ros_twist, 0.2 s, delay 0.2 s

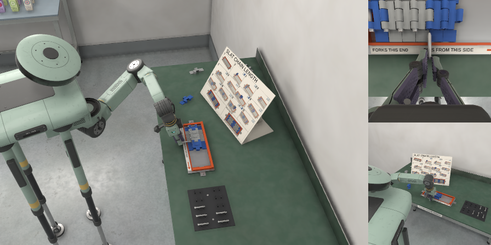R 586 -228 914, 26 -8 -96, -31 -95 0, 8. Base. Camera 70 -1339 2349, 30 61 -73, 90 -44 -1

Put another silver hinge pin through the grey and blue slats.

twist: {linear: {x: 0.002, y: 0.000, z: -0.002}, angular: {x: 0.00, y: 0.00, z: 0.00}}
gripper: {position: 0.000}
cmd_vel: {linear: {x: 0.000, y: 0.000}, angular: {z: 0.00}}
